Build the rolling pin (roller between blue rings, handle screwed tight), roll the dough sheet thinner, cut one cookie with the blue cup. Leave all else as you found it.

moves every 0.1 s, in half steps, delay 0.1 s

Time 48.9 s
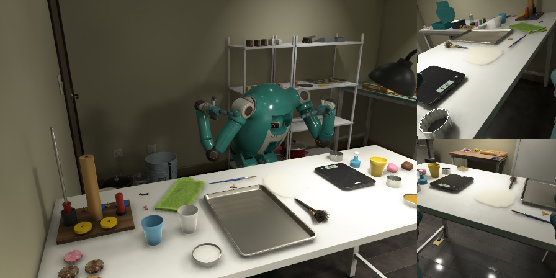C519 R517607662562507422423486438126t500425646i512574647m488574647e498675691 L638611664440507421423522560126t500575645i512426647m488426647e679676740

hold
R499494502 L500494500e516490508
R498480504496500498500e502484496 L499480502498500499500e543466522
R496462507495500497500e506470492 L499462502e554442530
R495446511492500494500e505456491 L499450502498500499500e552426531
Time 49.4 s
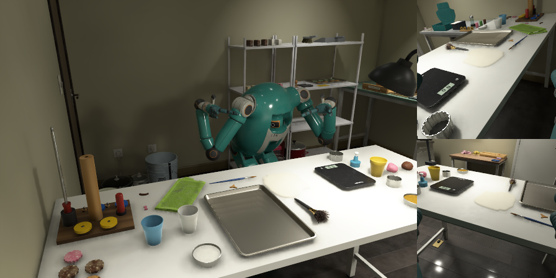C519 R517603663562504422423485438126t500425646i512574647m488574647e498671690 L638606665440507420423522560126t500575645i512426647m488426647e686668744

R491432513490500493500e497450492 L499440502e548418524
R489436512490500493500e500452491 L499448502e532426525
R490442515488500492500e507454490 L499454502498500499500e519432528
R488442519488500492500e508456488 L499458502e517434529
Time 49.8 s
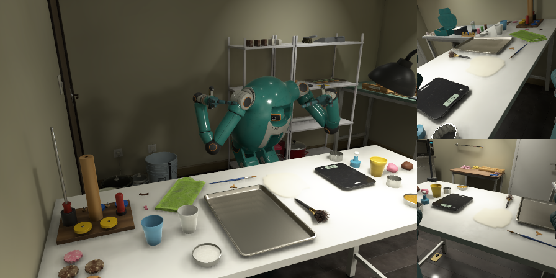C519 R515588666562494422422485439126t500425646i512574647m488574647e498660688 L638594665440506420423524560126t500575645i512426647m488426647e694651749

R487442520487500491500e508454488 L500458500e514434530
R486446520487500491500e513456488 L500462500e509436531
R484446523487500491500e511456488 L500468500e509434536
R484452523487500491500e515456488 L503476499502500501500e508436542
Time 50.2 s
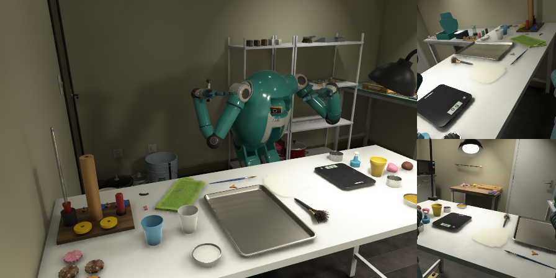C519 R511575671561481423421484441126t500425646i512574647m488574647e500650685 L638585665440506420423524560126t500575645i512426647m488426647e697637756

R489470517489500495500e522466489 L505492496504500502500e503446542
Re514484494 L505508496504500502500e503472529
L502512496e504494509
hold
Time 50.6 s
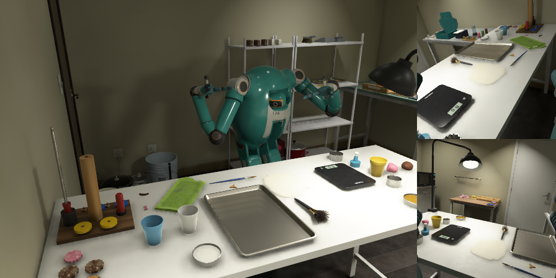C519 R510571673561477424421483442126t500425646i512574647m488574647e503646684 L639586664440507421423521560126t500575645i512426647m488426647e698630763

hold
hold
L519496516504498500500
L542496532507494499500
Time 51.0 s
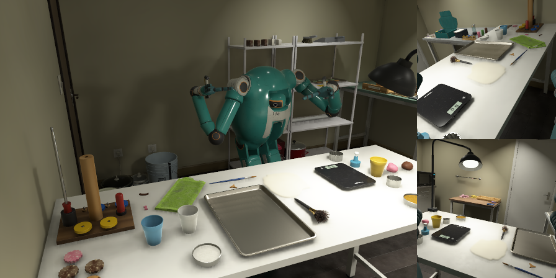C519 R510571673561477424421483442126t500425646i512574647m488574647e503646684 L640585665440509420423521560126t500575645i512426647m488426647e699629763

L560496549510492498500
L573498560514490498500t500496500i500504500m500504500
L579498565517490497500t500488500i500512500m500512500
L583500567517488497500t500488500i500512500m500512500
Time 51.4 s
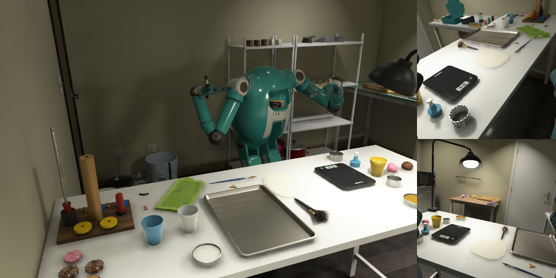C519 R510571673561476424421483442126t500425646i512574647m488574647e503646684 L656586678447518417419516556123t500571646i512431647m488431647e706623780

L583502567519488498500t500490500i500511500m500511500e513470585
L583504567521486497500t500493500i500511500m500511500e508468581
L584504565524484497500t500494500i500511500m500511500e507462575
L582508564527482496500t500494500i500511500m500511500
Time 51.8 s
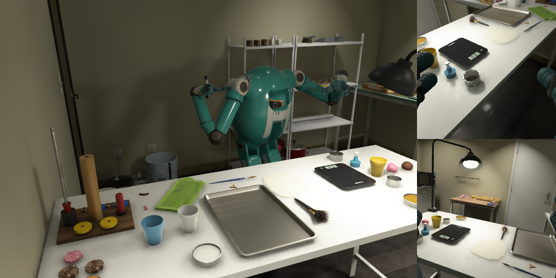C519 R510571673561476424421483442126t500425646i512574647m488574647e503645684 L677587694458535416412508548094t500558646i512447647m488447647e708616798

L572510557527480496500t500494500i500511500m500511500
L560516549529480497500t500493500i500511500m500511500
L544516536529480497500t500492500i500504500m500504500
L529516522527482496500t500491500i500504500m500504500
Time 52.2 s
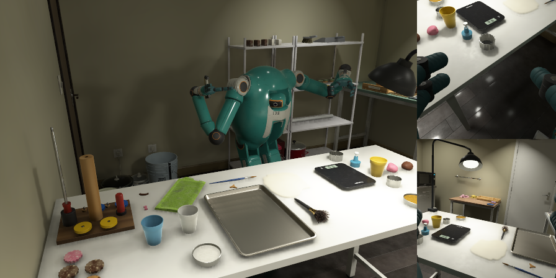C519 R510571673561476424421483442126t500425646i512574647m488574647e503645684 L688590704470551420407502536077t500551646i512457647m488457647e709606810

L517514511522486496500t500491500
L508512506515488497500t500500499i500504500m500504500
L503506504508494497500t500491499i500512499m500512499
Lt500497500i500501500m500501500
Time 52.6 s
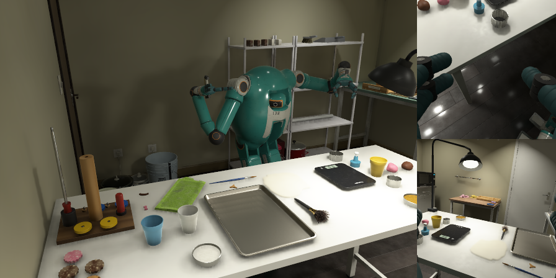C519 R510571673561476424420483442126t500425646i512574647m488574647e503645684 L691593705478561424404501528067t500545645i512461647m488461647e710599812

Lt500490499i500505499m500505499
Lt500501500i500495500m500495500
hold
hold
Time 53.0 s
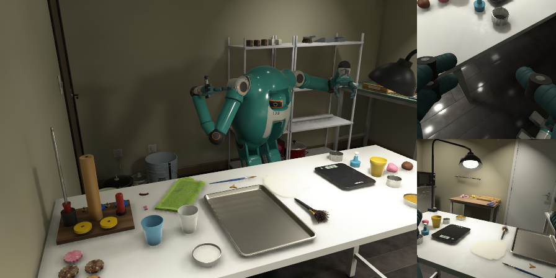C519 R510571673561476424420483442126t500425646i512574647m488574647e503645684 L691593705478562424404501529062t500540645i512461646m488461646e711599812

hold
B501499499
B502497498
B504495495
B507492492
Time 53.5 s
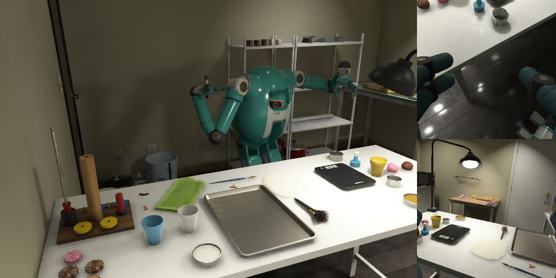C519 R509571672560476424420483442126t500425646i512574647m488574647e502645683 L690593703477561424404501529065t500542645i512460646m488460646e711599809

B510489490
B512486488
B514484485
B516482483
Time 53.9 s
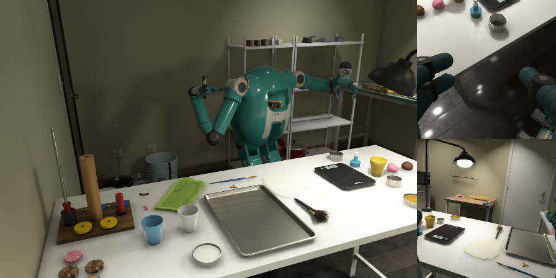C519 R504571668557476421418483445126t500425646i512574647m488574647e497645678 L686593692474562425406501533065t500542645i512460646m488460646e710599797

B518479481
B519476479
B521474476
B523473474
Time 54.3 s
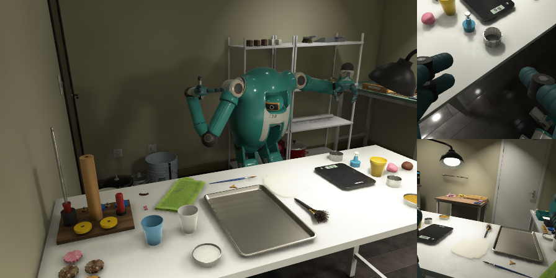C519 R496571661553476418415483450126t500425646i512574647m488574647e488645672 L679593676470562427408501538065t500542645i512460646m488460646e709599776

B525471473
B526469472
B527467470
B528465469
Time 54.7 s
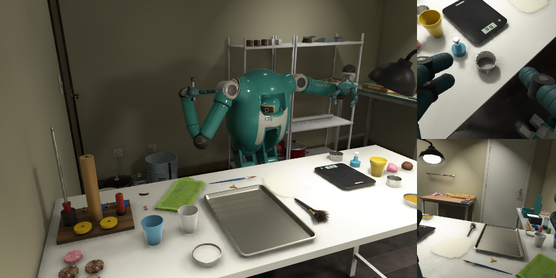C519 R483571652546477414411483457126t500425646i512574647m488574647e476645663 L667593651464562430411501546065t500542645i512460646m488460646e705599748

B530464467
B531463466
L501500498 B531462465
B532461465
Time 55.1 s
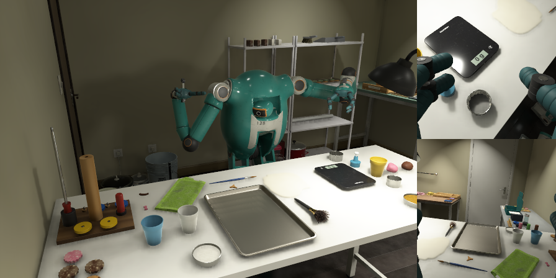C519 R467571643536477410407483467126t500425646i512574647m488574647e461645655 L649593623457562434416501555065t500542645i512460646m488460646e697599715

B533460464
B533460464
B533459463
B532460464
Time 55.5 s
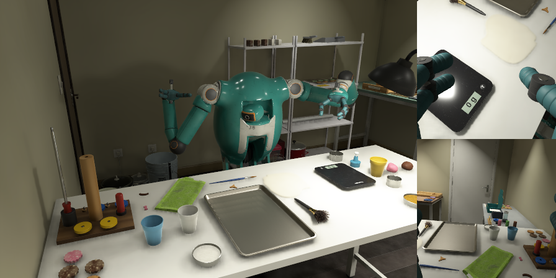C519 R445571634525477406404483479126t500425646i512574647m488574647e443645647 L624593591449562440424501565065t500542645i512460646m488460646e685599681

B532460464
B533460464
B532461464
B532462465
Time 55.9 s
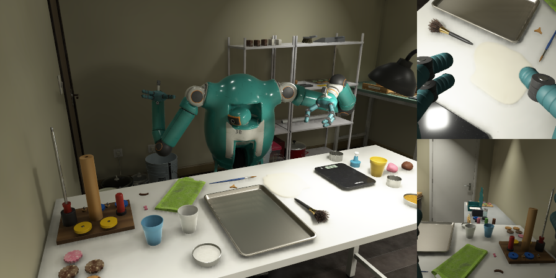C519 R428571630516476404402483488126t500425646i512574647m488574647e425645642 L601593569444562445431501572065t500542645i512460646m488460646e669599648

B531462466
B530463467
B529465468
B528466469
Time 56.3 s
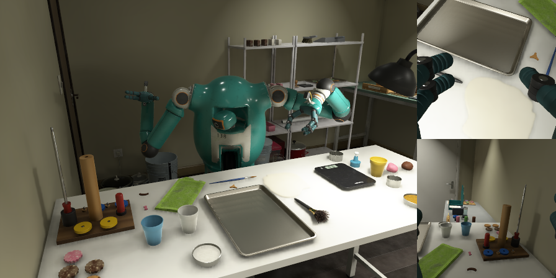C519 R409571626505477403401483499126t500425646i512574647m488574647e407645639 L575593548438562451439501579065t500542645i512460646m488460646e650599620

B526468471
B525470472
B524472474
B522474476
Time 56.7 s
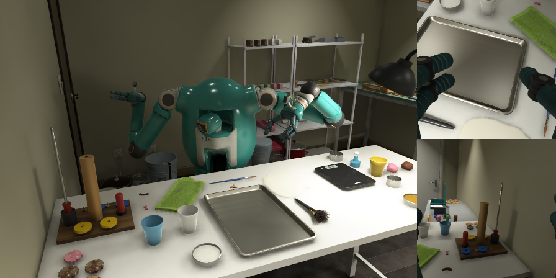C519 R393571625497476403402483507126t500425646i512574647m488574647e393645638 L551593532434562457446501584065t500542645i512460646m488460646e633599598

B520476478
B519478480
B517480482
B514483484
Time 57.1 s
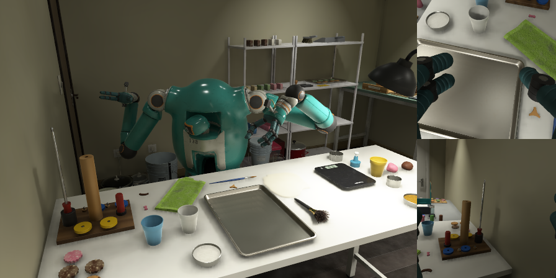C519 R380571625490476403402483514126t500425646i512574647m488574647e382645638 L532593522431562461452501588065t500542645i512460646m488460646e619599582

B512485486
B510488489
B508491492
B506493494
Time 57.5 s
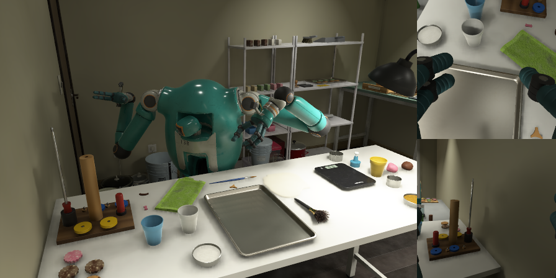C519 R373571626486476404403483518126t500425646i512574647m488574647e376645638 L520593516430562464455501589065t500542645i512460646m488460646e611599574

B504496496
hold
hold
Rt500501500i500499500m500499500
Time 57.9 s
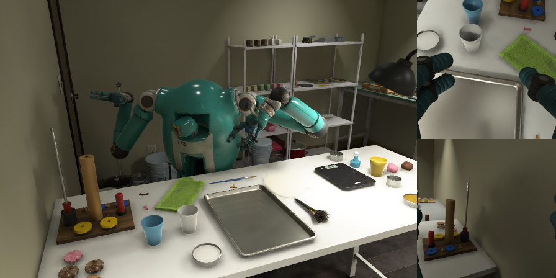C519 R371571626486476404403483519126t500425646i512574647m488574647e375645638 L518593515429562465456501590065t500542645i512460646m488460646e610599573

Rt500509500i500491500m500491500
Rt500512500i500488500m500488500
Rt500511500i500489500m500489500
Rt500508499i500490499m500490499
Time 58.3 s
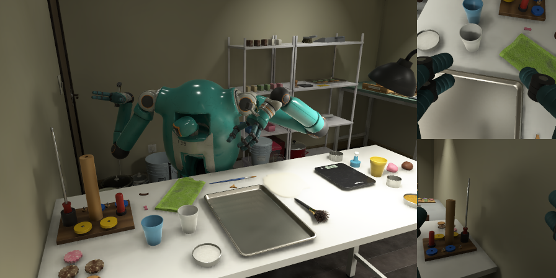C519 R372571626486476404403483519109t500436646i512562647m488562647e375645638 L518593515429562465456501590065t500542645i512460646m488460646e610599573

Rt500507500i500489500m500489500
Rt500506500i500489500m500489500
Rt500506500i500488500m500488500
Rt500507500i500489500m500489500
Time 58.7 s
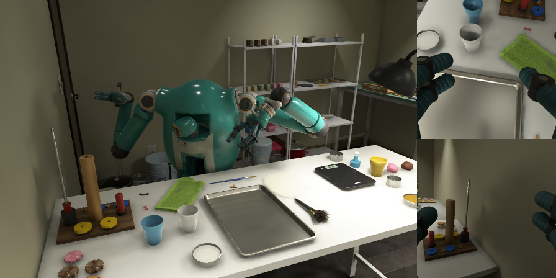C519 R372571626486476404403483519089t500444646i512550647m488550647e375645638 L518593515429562465456501590065t500542645i512460646m488460646e610599573

Rt500507500i500489500m500489500
Rt500508500i500495500m500495500
Rt500509500i500495500m500495500
Rt500509500i500497500m500497500
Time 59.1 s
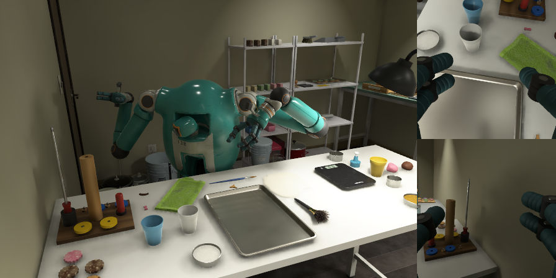C519 R372571626486476404403483519073t500451646i512541647m488541647e375645638 L518593515429562465456501590065t500542645i512460646m488460646e610599573

Rt500499500i500499500m500499500
Rt500505499i500493499m500493499
Rt500504500i500499500m500499500
Rt500504500
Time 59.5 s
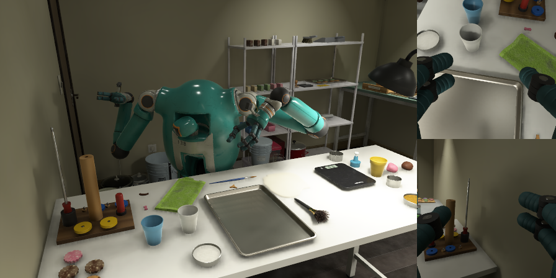C519 R372571626486476404403483519061t500458645i512536646m488536646e375645638 L518593515429562465456501590065t500542645i512460646m488460646e610599573

Rt500504500i500498500m500498500
Rt500501500i500501500m500501500
Rt500501500
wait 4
R497496496501498498500
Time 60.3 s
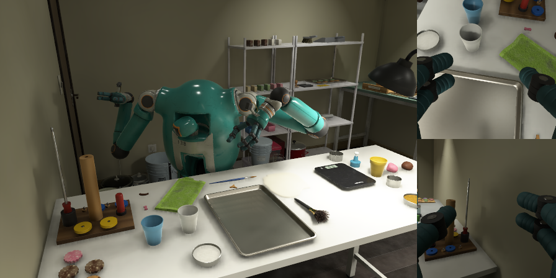C519 R372571626486476404403483519060t500461646i512538647m488538647e375645638 L518593515429562465456501590065t500542645i512460646m488460646e610599573

R496492491500494496500
R495490488501492494500
R493486483500490491500
R490482479501488489500e483488494
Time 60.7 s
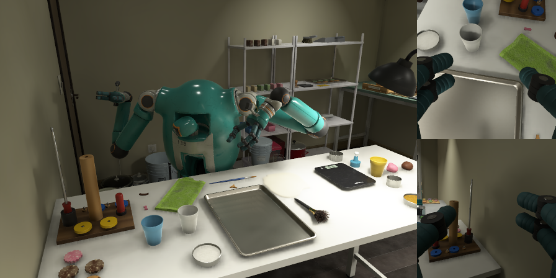C519 R371569624489478403402487514060t500461646i512538647m488538647e373644638 L518593515429562465456501590065t500542645i512460646m488460646e610599573

R490480475501488489500e479484492
R489478468503486486500e479484492
R490474461505484485500e479482494
R492472458506482483500e476478494
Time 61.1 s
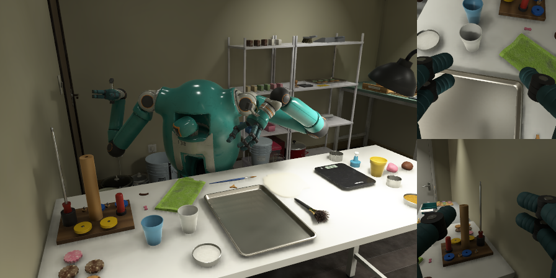C519 R369565617498480402400496503060t500461646i512538647m488538647e368640637 L518593515429562465456501590065t500542645i512460646m488460646e610599573

R493474452508482479500e477478493
R494472445511482479500e475478492
R495472439513482480500e475474492
R498476434514484478500e476474490
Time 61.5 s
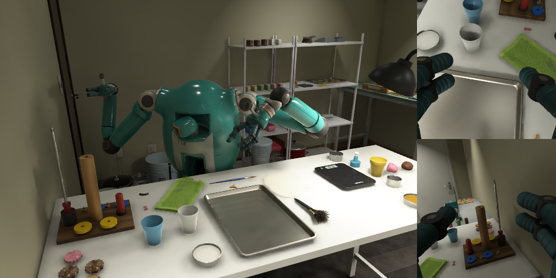C519 R368558604511488401402514487060t500461646i512538647m488538647e363635635 L518593515429562465456501590065t500542645i512460646m488460646e610599573

R503478428517484475500e474472489
R508482423520486474500e474470489
R509486420522488475500e477468488
R514494415525490477500e479468489
